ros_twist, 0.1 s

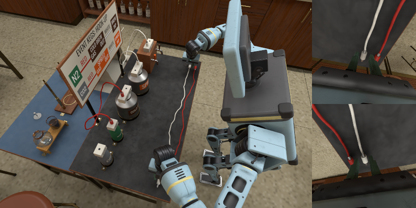R 409 -406 31, -2 -26 -97, 100 -1 -2, 29. L 410 407 31, 1 25 -97, -100 1 -1, 29. Base. Camera 365 616 988, 16 -54 -83, -96 -28 0

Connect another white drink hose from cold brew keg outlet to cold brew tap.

right_twist: {linear: {x: 0.000, y: -0.013, z: -0.051}, angular: {x: 0.00, y: 0.00, z: 0.00}}
right_gripper: {position: 0.029}
left_twist: {linear: {x: 0.002, y: 0.013, z: -0.051}, angular: {x: 0.00, y: 0.00, z: 0.00}}
left_gripper: {position: 0.029}
cmd_vel: {linear: {x: 0.000, y: 0.000}, angular: {z: 0.00}}
